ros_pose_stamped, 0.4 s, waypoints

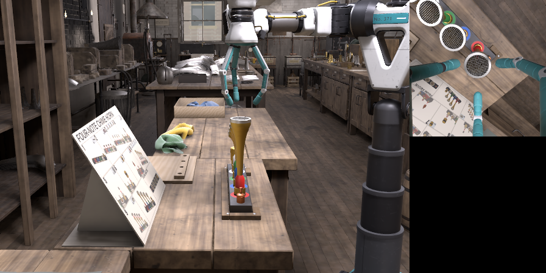R 635 -159 304, 0 0 -100, 56 83 0, 66, tips 0 -39 199, 34 20 200, -34 20 200. Base. Camera 1578 600 471, -71 -67 -22, -69 73 -1
pose: {position: {x: 0.6348, y: -0.1592, z: 0.3035}, orientation: {x: 0.292, y: 0.957, z: 0.000, w: 0.000}}
gripper: {position: 0.0657}
thumb: {thumb_x: 0.0000, thumb_y: -0.0391, thumb_z: 0.1992}
index: {index_x: 0.0344, index_y: 0.0196, index_z: 0.2000}
middle: {middle_x: -0.0338, middle_y: 0.0197, middle_z: 0.1997}
base: {forward: 0.0000, left: 0.0000, turn_left: 0.000}

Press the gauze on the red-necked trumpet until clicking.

finished: true
